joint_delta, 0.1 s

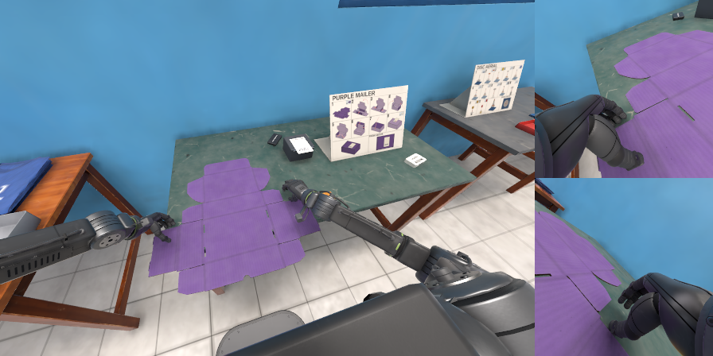R joints 7 48 -32 109 3 -30 45, 526 -221 802, 45 12 -88, 85 23 47, 28, tips 13 18 104, 18 59 105, 3 58 105, -11 59 102, -23 61 92. L joints 88 60 -123 106 61 -28 72, 483 222 804, -19 -37 -91, -98 0 20, 57, tips 13 -4 104, 18 -74 106, 3 -74 105, -10 -72 102, -23 -76 91. Torso joints 703. Base. Camera 126 -21 1373, 65 -19 -74, -27 -96 0

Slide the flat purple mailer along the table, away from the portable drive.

R503498499498500499499503t498499501i500498500m500498500r500498500l500498500 L505495496491525504485499t500498500i500501500m500502500r499495500l500502500 B500500500
